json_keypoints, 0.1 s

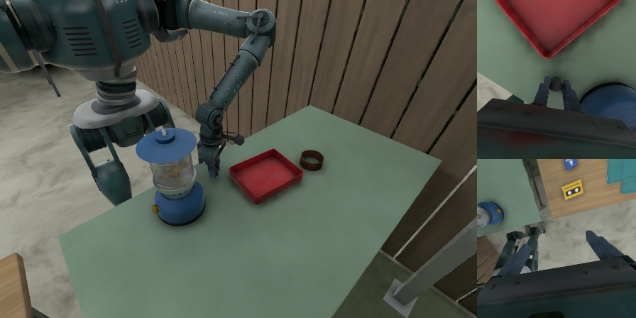R 323 -446 453, 0 0 -100, 0 -100 0, 110. L 376 133 36, 0 0 -100, 52 -86 0, 25. Base. Camera 858 -179 570, -58 50 -65, 65 76 0
{"right": {"points": [322.7, -446.2, 573.3, 322.6, -381.2, 453.3, 322.7, -511.2, 453.3]}, "left": {"points": [375.9, 132.4, 155.6, 387.9, 113.4, 35.6, 364.6, 152.0, 35.6]}, "base": [0.0, 0.0, 0.000]}

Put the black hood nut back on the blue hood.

{"right": {"points": [322.5, -446.2, 573.4, 322.5, -381.2, 453.3, 322.5, -511.2, 453.4]}, "left": {"points": [376.3, 132.3, 212.9, 386.7, 116.1, 92.9, 366.7, 149.1, 92.9]}}
